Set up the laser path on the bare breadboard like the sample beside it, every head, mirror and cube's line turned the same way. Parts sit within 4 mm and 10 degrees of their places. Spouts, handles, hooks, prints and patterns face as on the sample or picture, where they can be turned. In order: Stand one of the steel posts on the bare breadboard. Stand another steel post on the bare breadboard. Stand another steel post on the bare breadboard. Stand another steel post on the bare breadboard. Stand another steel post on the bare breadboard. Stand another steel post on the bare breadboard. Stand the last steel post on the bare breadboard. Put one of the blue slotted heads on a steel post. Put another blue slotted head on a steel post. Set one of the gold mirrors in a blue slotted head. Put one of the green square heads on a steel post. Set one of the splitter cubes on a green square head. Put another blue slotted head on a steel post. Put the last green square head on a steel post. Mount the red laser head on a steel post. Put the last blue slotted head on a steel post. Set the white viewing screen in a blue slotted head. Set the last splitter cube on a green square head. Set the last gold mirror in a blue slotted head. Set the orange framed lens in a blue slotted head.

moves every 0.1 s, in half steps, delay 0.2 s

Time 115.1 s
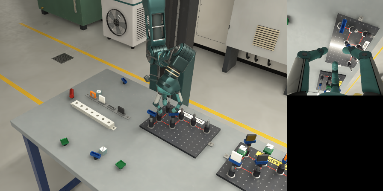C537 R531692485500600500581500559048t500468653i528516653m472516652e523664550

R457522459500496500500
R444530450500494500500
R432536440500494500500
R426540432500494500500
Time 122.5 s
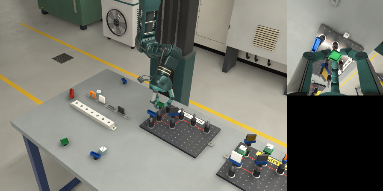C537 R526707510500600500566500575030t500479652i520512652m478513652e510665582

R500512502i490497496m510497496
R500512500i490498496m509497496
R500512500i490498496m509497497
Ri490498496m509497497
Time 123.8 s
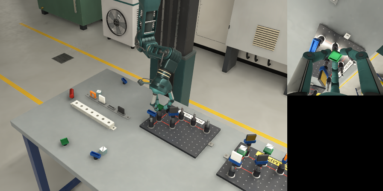C537 R526711510500600500566500575032t500479652i521512652m477513652e510665583

R500474500t500495500i504502500m496502500
R498458500t500492500i505503500m495503500
R496444497500502500500m497502500
R484452489500508500500m499500500
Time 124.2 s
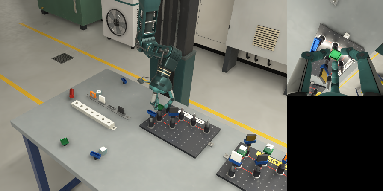C537 R526707510500600500566500575039t500474652i524514652m474515652e510665581

R470472476500514500500m501499500
R448494461500522500500
R431506448500530500500
R420514442502536500500
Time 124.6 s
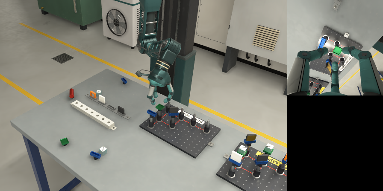C537 R521699507501600499571500570046t500469652i527516652m472516652e514666576

R418516439502538500500
R420518440500538502500
R422522440500538502500
R424526442500538502500
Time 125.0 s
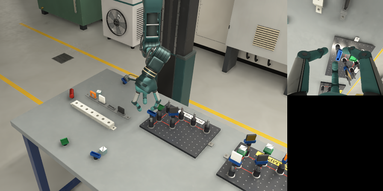C537 R505701495501600500587498550046t500469652i527516652m473516652e517666563

R424528442500540502500
R426528443500540502500
R428528441500538502500
R430530443500538502500
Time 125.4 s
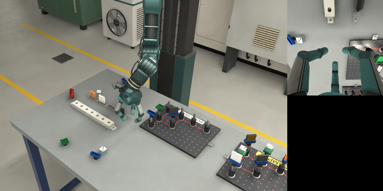C537 R489707482501600501597499523046t500469652i527516652m473516652e513664548

R431530444500538502500
R437526447500536502500
R443524450500534502500
R451522458500528502500
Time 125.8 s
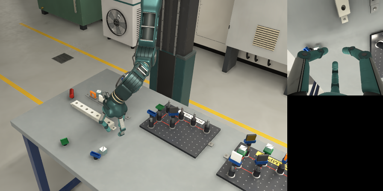C537 R474713470501600501600499496046t500469652i527516652m473516652e507657531

R461518468500522502500
R476512479500516500500
R484508487500510500500
R493506495
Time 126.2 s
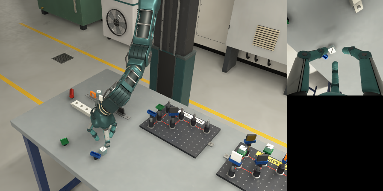C537 R465718462500600501597500477046t500469652i527516652m473516652e501649519

R498506498
hold
hold
R500500500
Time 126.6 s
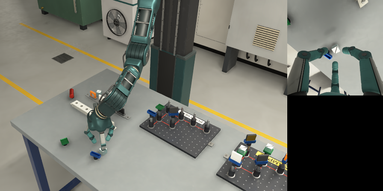C537 R463719460500600501597500474046t500469652i527516652m473516652e500647517

hold
Rt500501500i499499500m501500500
R500508498t500502500i498499500m502499500
R502520498t500506498i492495497m507496498
R503532496t500501500i499499500m502499500
R503540496t500504499i495497499m504498499
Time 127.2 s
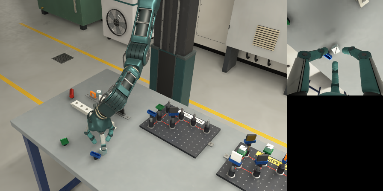C537 R463720460500600501597500474043t500470652i526515652m474515652e500647516

R500536498t500498501i503502501m498501501
R500526500i502501501m498501501
R500514502
hold
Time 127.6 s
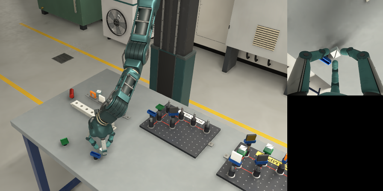C537 R464728460500600501597500474037t500473652i523513652m477513652e499643512

R500500500
hold
hold
Rt500501500i499499500m501499500
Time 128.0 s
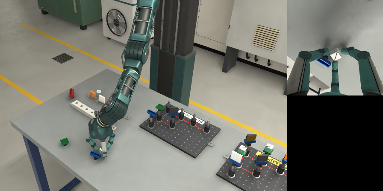C537 R464729460500600500597500474040t500471652i525514652m475514652e499643512

Rt500505500i496498500m504498500
hold
Rt500505500i496498500m504498500
Rt500505500i496498500m504498500
Rt500505500i496498500m504498500
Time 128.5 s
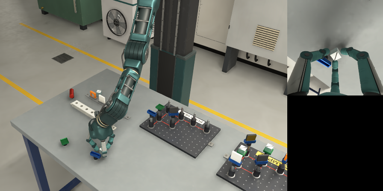C537 R464729460500600501597500474033t500476652i521512652m478513652e499643512

Rt500505500i496497500m504498500
Rt500501499i498499499m501499499
Rt500504498i494497497m506497497
Rt500506497i491495496m509495496
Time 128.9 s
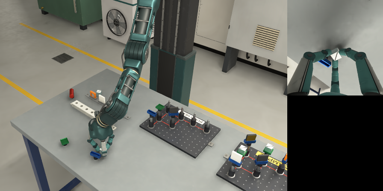C537 R464729460500600501597500474026t500479652i518511652m481511652e499643512

hold
R500488500
R500472500t500504499i496498498m505497498
R502456502498496500500
R505446507500492500500
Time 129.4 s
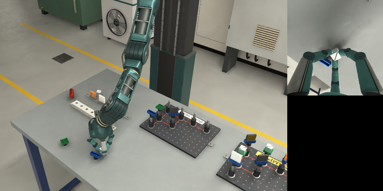C537 R464726460500600501597500474025t500480652i518510652m481511652e499644514

R513454515500486500500t500504498i495497498
R524468521500476500500t500505497i494496497m507496497
R533478529500468500500i493496497
R536480534500464500500t500506497m508495496
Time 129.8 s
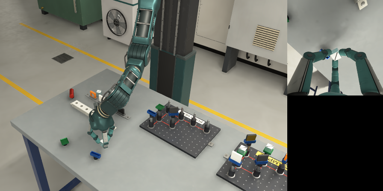C537 R467717462500600500599500485025t500480652i518510652m481511652e503652523

R540480536500462500500t500506498
R542480535500460500500
R544480535500460500500
R544480535500460500500
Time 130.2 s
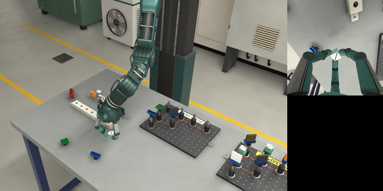C537 R475713470500600500599500512025t500480652i518510652m482511652e508659536

R546480535500462500500
R548480534500462500500
R550480536500462498500
R552480539500460498500
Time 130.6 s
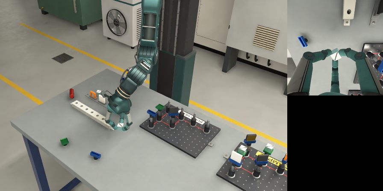C537 R484708477499600500592501540025t500480652i518510652m482511652e513664548

R554480539500460500500
R555480539500462500500
R555480539502462498500
R557480542502462498500
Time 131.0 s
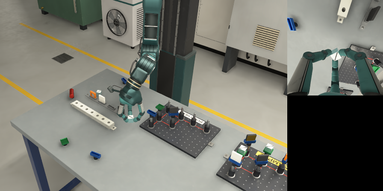C537 R496704486499600500577501564025t500480652i518510652m482511652e516666560

R559482542500462498500
R559484544500462498500
R560490546500460500500
R560496548500460500500
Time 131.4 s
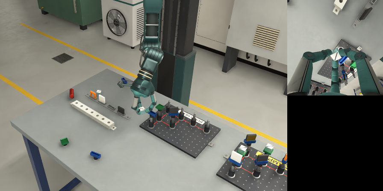C537 R508700495500600500556500583025t500480652i518510652m482511652e516666571

R560502546500462498500
R557504544502466498500
R550508538502470498500
R539512532500476498500
